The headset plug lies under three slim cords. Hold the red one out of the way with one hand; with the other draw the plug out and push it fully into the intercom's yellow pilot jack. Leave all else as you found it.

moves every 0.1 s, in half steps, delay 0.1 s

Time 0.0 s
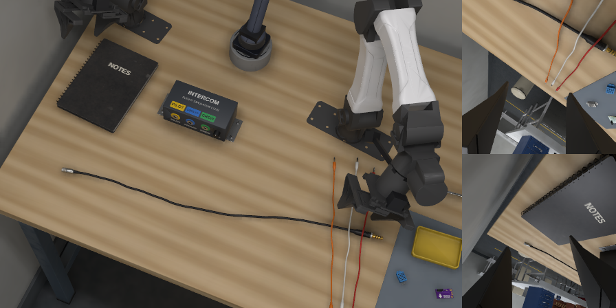C562 R438841504486585448584538539075 L584836400462583460592533480075

hold
R506500491500498498500
R516498475501496492495
R533494447501492486500
R550488418502488479494 L500500500500500500494
R567486398500486480500 L504504497498500498500
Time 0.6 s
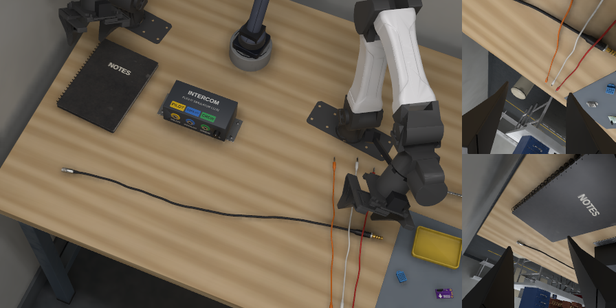C562 R443841498495586450585530543068 L583836400462583460592533480069

R576488392498484480496 L509508494493500495486
R584494393495482483500 L516518489484500491500
R586498395487480486496 L526526485475500486483
R593498397479476488500 L535532481472500481500
R594496403475474488497 L543536478473502474487
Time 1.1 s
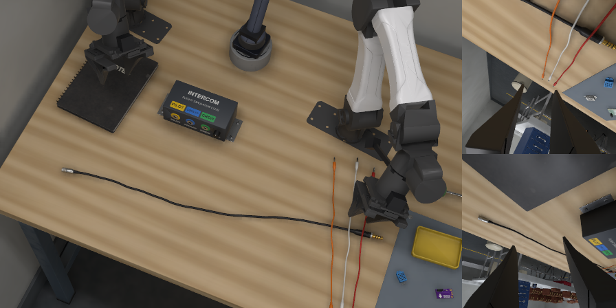C562 R462841475514584448581520555060 L587840398466580451594525477038

R598496403473472489500 L543550478478502471500
R600496404472472491496 L539570481485500472497
R603496406476472490500 L532572488492500477500
R607494409480474491496 L523558492495500485500
R608496415484474493500 L513538495498500490500
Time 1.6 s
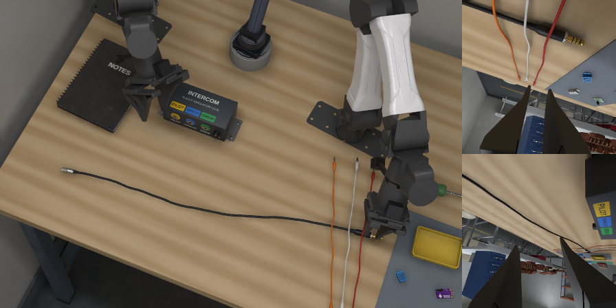C562 R484842453532572439569527568049 L595853393481579441596503474022

R612498424489476494496
R613502430493476495500
R616504434495476497497
R616510436498476500500
R618512434498476502496
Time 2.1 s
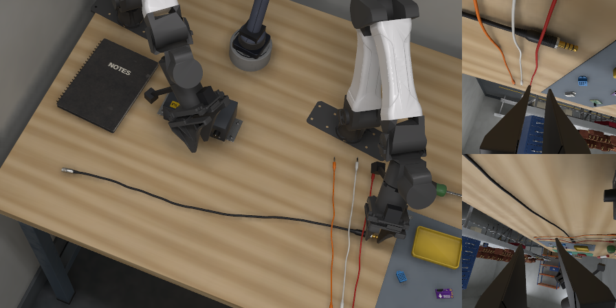C562 R509843437545567442556530577042 L596856393483578440597501474022

R616518432497474507500
R610524435499474508496
R605536440502476512500
R603544440505476513496
R604554444505474515500
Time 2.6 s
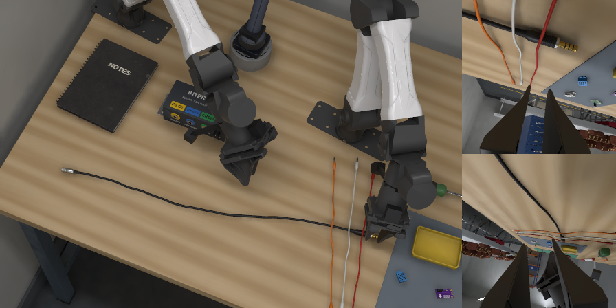C562 R535846420552569449539534585030 L596856393483578440597501474022

R603562451505474513500
R589562465504478511500
R566554482503484508500
R542540496503488506500
hold
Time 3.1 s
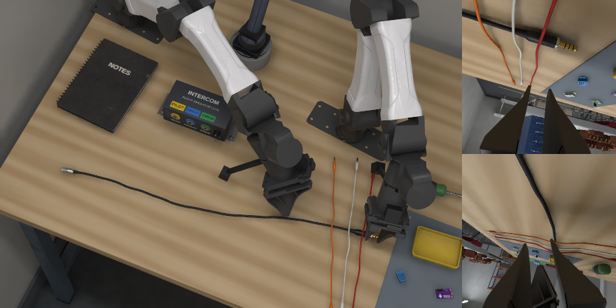C562 R555856409553573457523537590030 L596856393483578440597501474022

hold
hold
R523526502502496498500 L496524503502500500500
R535536500501498496500 L490538502
R533536502501498494500 L486554503
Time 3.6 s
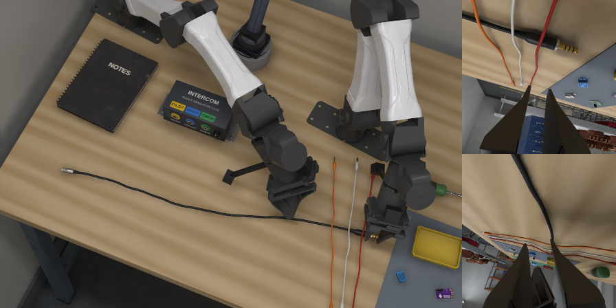C562 R557858409554573457522537590030 L595858393483578440597501474022

R522530508 L486558501
R505548515507498503500 L490554502
R491568528516498509500 L494544503
R492552524514498508500 L498534509
R494546521 L498528511504498499500
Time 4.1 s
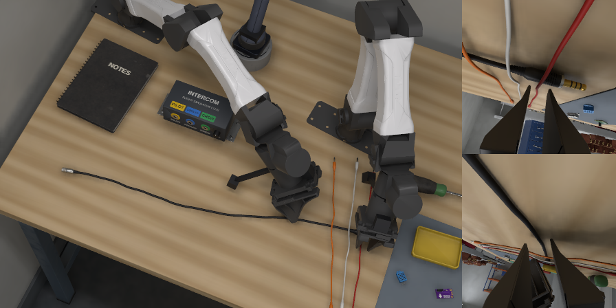C562 R559864410554573459521535591029 L593868393483578440597501474022

hold
L498522511
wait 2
R492552524514500508497 L499520508504500499497
R489556528516500507500 L501518508504498499500
R489556528 L499520508506498499497
